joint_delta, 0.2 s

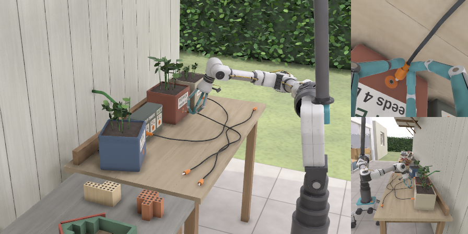R joints 66 71 -50 104 72 -81 -56, 664 -474 877, 39 2 -92, 7 100 5, 7, tips 0 -15 199, 2 4 198, -7 7 197. Torso joints 245. Base. Camera 123 1872 1871, 24 -89 -39, -96 -27 1

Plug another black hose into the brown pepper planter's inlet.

R499499500498499504497494t500512496i490492495m508492496 B500500500
